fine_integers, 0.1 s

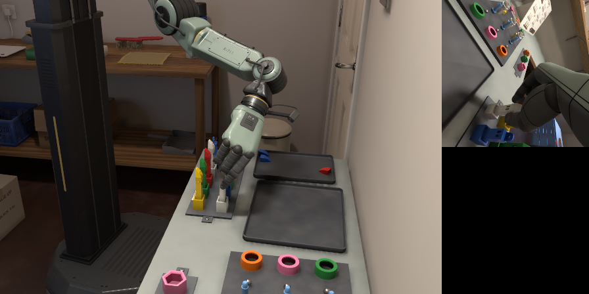R 560 -385 92, -41 -14 -90, 19 -98 6, 13, tips 19 34 149, 21 79 150, 8 54 76, -13 52 67. Base. Camera 864 -1290 617, -30 85 -42, 94 34 1
55950,-38492,9212,29565,2630,-6618,1343,1941,3409,14907,2056,7907,15039,797,5416,7597,-1339,5165,6735,0,0,0

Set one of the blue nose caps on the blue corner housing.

56210,-38370,10438,29463,2751,-6785,1521,1955,3255,14905,2051,7941,15039,797,5415,8111,-1338,4853,7509,-1,0,0
